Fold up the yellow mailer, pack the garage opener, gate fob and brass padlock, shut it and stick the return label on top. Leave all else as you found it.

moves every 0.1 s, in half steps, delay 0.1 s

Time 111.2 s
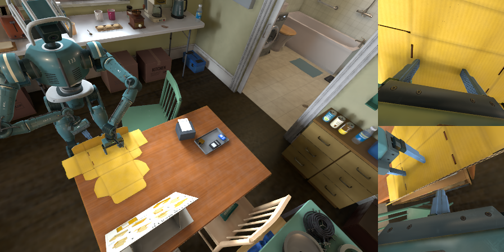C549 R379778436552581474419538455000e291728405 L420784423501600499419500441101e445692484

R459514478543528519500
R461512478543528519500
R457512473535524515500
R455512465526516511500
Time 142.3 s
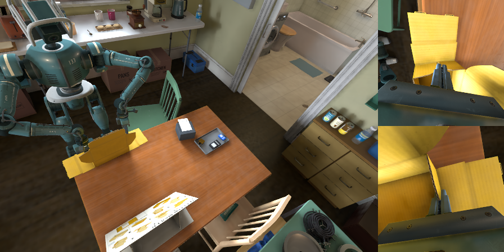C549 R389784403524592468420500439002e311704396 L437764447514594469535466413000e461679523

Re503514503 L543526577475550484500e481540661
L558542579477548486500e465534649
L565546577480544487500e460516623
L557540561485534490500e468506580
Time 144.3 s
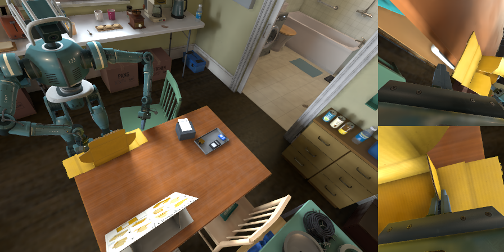C549 R389784403524592468420500439002e311704397 L457790477494573432459436435000e453697566

L502502499
hold
hold
L495502491
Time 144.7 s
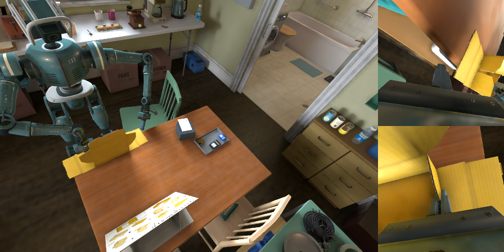C549 R389784403524592468420500439002e311704397 L457792477494573432458436435000e452699566

L484502480501504496500
L477496471500506494500
L477476471501506496500e506494492
L483460478501504496500
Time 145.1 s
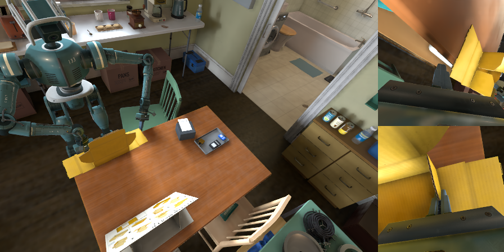C549 R389784403524592468420500439002e311704397 L453790473494573432455437437000e454698563

L493448481501504496500
L496442470
L502446454498504499500
L510454445499504496515
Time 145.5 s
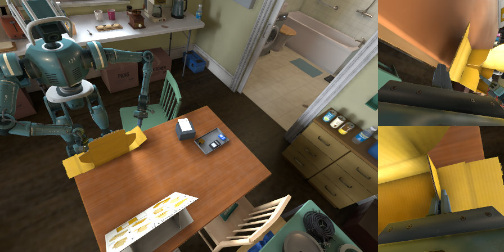C549 R389784403524592468420500440002e311704397 L452779469494574433452439437000e453695566

L515458442498506494500
L512460439498508494538
L509460435500510494500
L502462435500510492500
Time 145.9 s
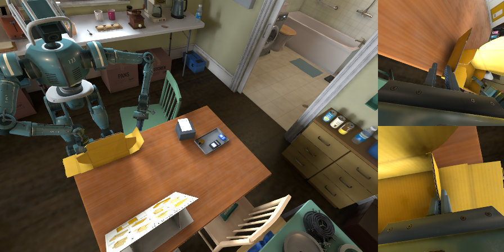C549 R389784402522592467418499442003e312704397 L454770458494573432446440440024e455696562

L494464433499512490500
L483470432497512488522
L471480435497512488500
L463488444500510492500
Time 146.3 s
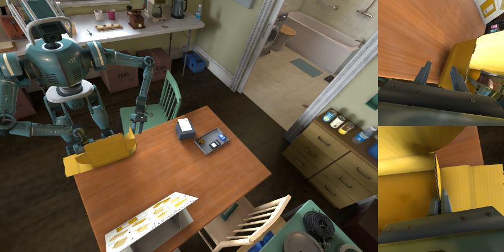C549 R389784402523592467419499441003e312704397 L452763445494573432437445446053e457699554

L456498448500506494500
L453508451499502496494
L450518456
L454522461
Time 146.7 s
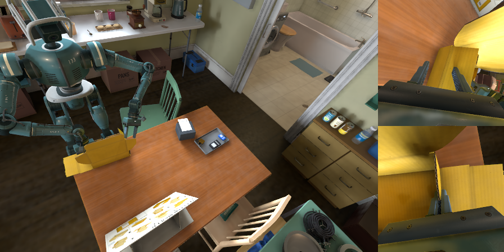C549 R389784402522592467419499441003e312704397 L443763434494573432433447449054e458705545

L462526469
L470526475
L481520485
L494512493
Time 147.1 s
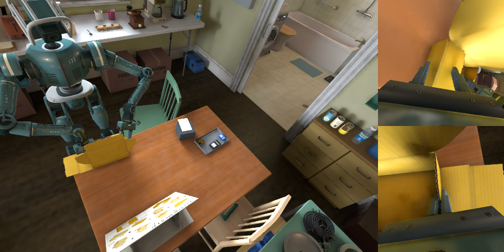C549 R389784402522592467419499441003e312704397 L436767429494573432433447449053e457711538

hold
hold
L500506494502512499500
L498508486502524499497
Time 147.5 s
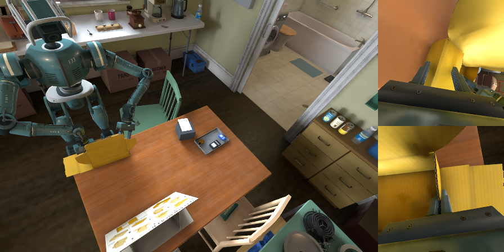C549 R389784402522592467419499441003e312704397 L436768429494573432432447449053e456712537

L498512484503524497500
L497518488505516495496
L493524490507510488500
L493530490511506480500
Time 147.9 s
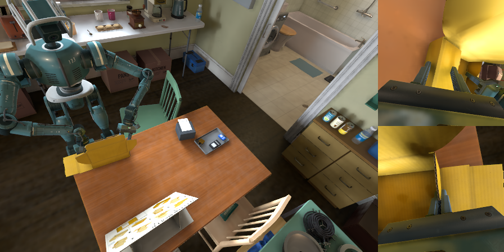C549 R389784402521592467418498442003e312704397 L436769427487575436424451457049e457710534

L492538492512502478500
L492540494514500477485
L493538496514502477500
L490538494514502477500
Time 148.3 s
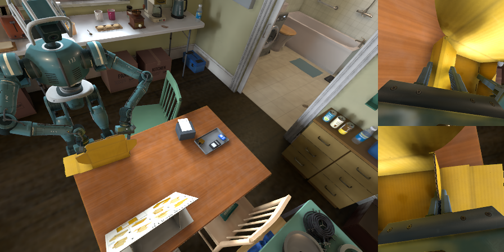C549 R389784402521592467419498442003e312704397 L436773427503582443416471453038e456712528

L490540494515502479500
L493538498515502481500
L496536499515504481500
L501530502515502479492
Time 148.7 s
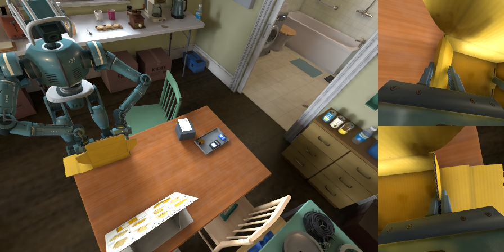C549 R389784402521592467419498442003e312704397 L436776427518586452413491452035e455714522

L505526503513502480500
L508522506510502485490
L503526503505502496500
L502530501501500504500
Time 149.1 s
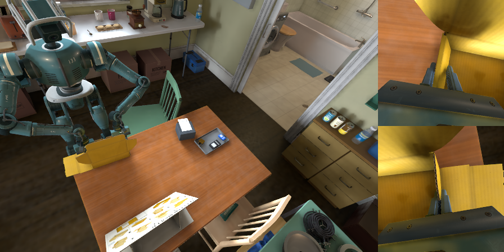C549 R389784402522592467419498442003e312704397 L438777427529585457412506453027e453715517

L501534502500498508500
L503538503498498509496
L508540506
L510538507505500503490
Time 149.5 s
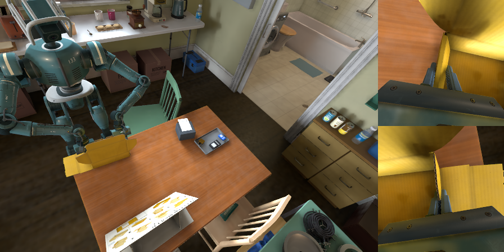C549 R389784402522592467419498442003e312704397 L437777427525585453412500453025e454715519

L513538509507500502490
L510538507507500502490
L510538507508500500490
L510540507508500500490
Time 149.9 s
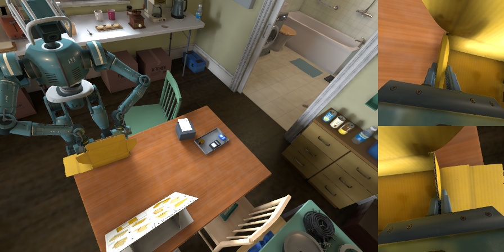C549 R389784402522592467419498442003e312704397 L438777427523585452412498453022e454715520

hold
hold
hold
L510530507
L510522507
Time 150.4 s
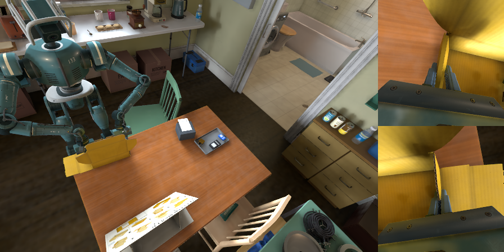C549 R389784402522592467419498442003e312704397 L438777427523585452412497453021e454715520

L510512507
L510506507510500497500
L510504507509500495490
hold
